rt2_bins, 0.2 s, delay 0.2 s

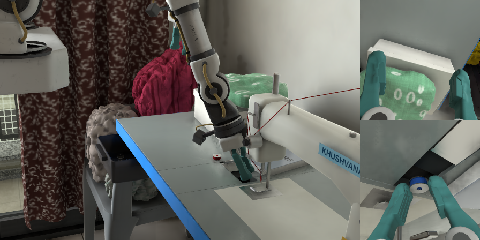R 504 -318 17, 32 -25 -91, 60 80 0, 19. L 456 -29 239, 0 0 -100, 0 100 0, 72. Camera 47 -1121 435, 33 89 -32, 94 -35 1

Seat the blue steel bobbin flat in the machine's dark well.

0 128 128 128 128 128 128 135 128 128 128 128 128 128 0
